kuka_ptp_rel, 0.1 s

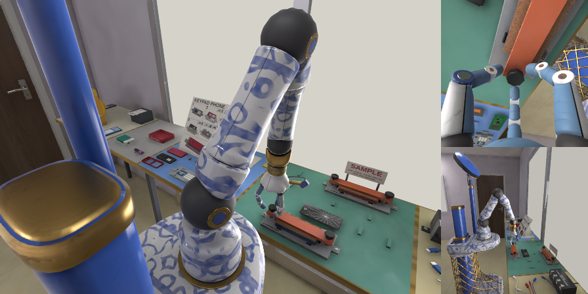R joints 29 26 27 136 -32 23 -143, 372 -24 56, 0 0 -100, -98 20 0, 42, tips 0 -29 146, 25 14 146, -25 15 147. Torso joints 545. Base. Camera -211 -231 623, 71 51 -48, 57 -82 -3

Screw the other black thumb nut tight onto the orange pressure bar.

PTP_REL {A1 -0.47, A2 -0.13, A3 -0.67, A4 0.06, A5 0.75, A6 -0.23, A7 0.78}
GRIP(34.6)
SET_thumb({thumb_x 0.0, thumb_y 2.0, thumb_z 0.0})
SET_index({index_x -2.0, index_y -1.0, index_z 0.0})
SET_middle({middle_x 2.0, middle_y -1.0, middle_z 0.0})
